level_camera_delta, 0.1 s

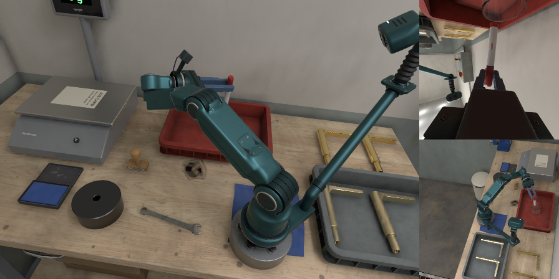R 76 421 700, 90 21 39, -37 -13 92, 19. Camera 641, 4 68 74, 100 -5 0

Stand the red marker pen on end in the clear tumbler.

R500545500500500500481
